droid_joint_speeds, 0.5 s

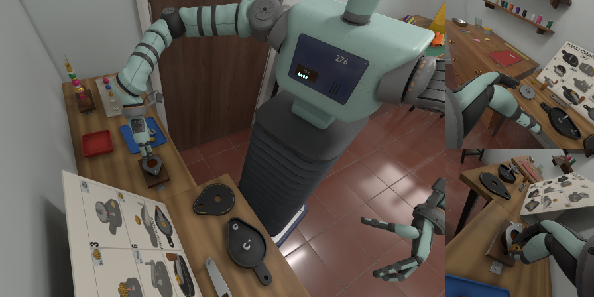R joints 55 69 -60 91 118 -54 -26, 512 -263 60, 0 -1 -100, 47 88 -1, 11, tips 13 28 105, 20 51 106, 6 51 105. L joints -51 83 20 144 1 -31 172, 339 322 154, 54 -71 -45, -72 -67 19, 81, tips 13 10 103, 18 -89 104, 3 -89 105. Torso joints 273. Base. Camera 682 184 601, -50 -42 -76, -71 70 8

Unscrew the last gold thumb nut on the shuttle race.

[0.35, -0.64, 0.00, -1.08, 1.03, -1.94, -1.40, 1.00, 0.000, 0.000, 0.000, 0.000, 0.000, 0.000, 0.000, 0.000, 0.000, -0.01, -0.01, 0.01, 0.00, -0.01, 0.01, 0.00, 0.00, 0.000, 0.000, 0.000, 0.000, 0.000, 0.000, 0.000, 0.000, 0.000, 0.000, 0.000, 0.000, 0.000]
